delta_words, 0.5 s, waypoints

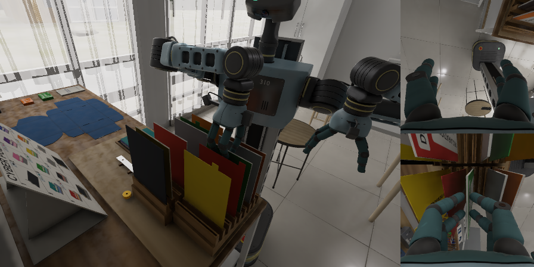R 76 330 431, -9 99 -10, 66 14 74, 8, tips 19 -12 131, 19 12 131, -19 12 131, -19 -12 131. L 384 342 445, 0 100 0, -85 0 53, 112, tips 19 66 131, 19 -66 131, -19 -66 131, -19 66 131. Base. Camera 576, 3 55 84, 100 -5 0

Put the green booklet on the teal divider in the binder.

R left 2 away 1 close 1t500501500i500499500m500500500r500500500 L right 0 tipaway 0 B500500500
